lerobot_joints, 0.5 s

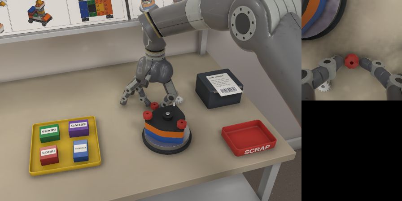R joints -16 55 5 64 -25 72 -55, 725 227 825, 0 0 -100, 55 84 0, 28, tips 0 -28 175, 30 98 174, 0 24 178, -30 98 174. Torso joints 682. Base. Camera -134 397 1514, 78 -14 -61, -18 -98 0
{"j1.pos": -16.2, "j2.pos": 54.9, "j3.pos": 5.0, "j4.pos": 64.3, "j5.pos": -24.8, "j6.pos": 71.6, "j7.pos": -55.2, "grip.pos": 19, "thumb_x.pos": 0.0, "thumb_y.pos": -27.8, "thumb_z.pos": 175.4, "index_x.pos": 30.3, "index_y.pos": 98.4, "index_z.pos": 174.1, "middle_x.pos": 0.0, "middle_y.pos": 23.9, "middle_z.pos": 178.1, "ring_x.pos": -30.3, "ring_y.pos": 98.2, "ring_z.pos": 173.8, "t1.pos": 682.2, "forward.pos": 0.0, "left.pos": 0.0, "turn_left.pos": 0.0}

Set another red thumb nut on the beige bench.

{"j1.pos": -16.8, "j2.pos": 47.8, "j3.pos": 4.7, "j4.pos": 61.5, "j5.pos": -27.9, "j6.pos": 83.8, "j7.pos": -60.4, "grip.pos": 24, "thumb_x.pos": 0.0, "thumb_y.pos": -31.6, "thumb_z.pos": 175.4, "index_x.pos": 30.3, "index_y.pos": 121.4, "index_z.pos": 159.7, "middle_x.pos": 0.0, "middle_y.pos": 29.0, "middle_z.pos": 178.0, "ring_x.pos": -30.3, "ring_y.pos": 123.5, "ring_z.pos": 157.8, "t1.pos": 682.1, "forward.pos": -0.1, "left.pos": 0.0, "turn_left.pos": 0.0}
